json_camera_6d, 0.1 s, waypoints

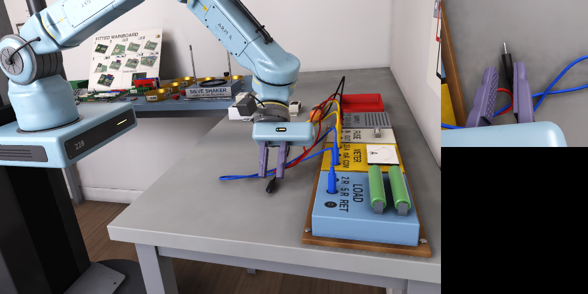R 81 42 617, -13 95 -29, -93 -2 37, 19. Base. Camera 296, -12 -93 -35
{"arm": {"position": [0.081, 0.042, 0.617], "rotation": [-0.343, -0.317, -0.884, -0.930, -0.017, 0.366], "gripper": 0.019}, "base": [0.000, 0.000, 0.000]}

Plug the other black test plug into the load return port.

{"arm": {"position": [0.082, 0.058, 0.618], "rotation": [-0.331, -0.314, -0.890, -0.936, -0.009, 0.352], "gripper": 0.019}, "base": [0.000, 0.000, 0.000]}
